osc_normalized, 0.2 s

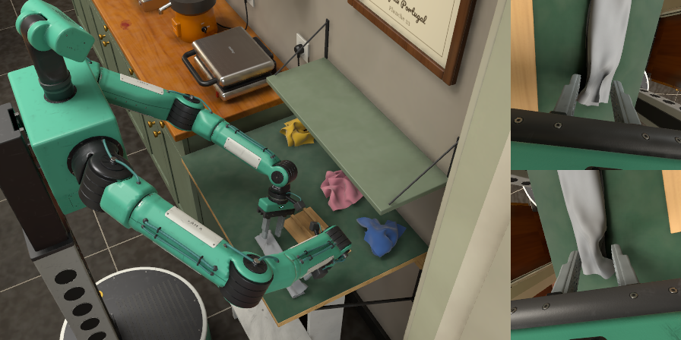R 500 -427 39, -37 26 -89, 92 0 -38, 40. L 501 -246 43, -36 -26 -90, -93 0 37, 40. Base. Camera 25 -1251 1504, 28 63 -72, 89 -45 -5

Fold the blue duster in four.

[0.053, -0.035, 0.128, 0.001, 0.000, -0.007, 0.22, 0.053, 0.039, 0.131, 0.002, 0.001, 0.007, 0.22, 0.000, 0.000, 0.000]
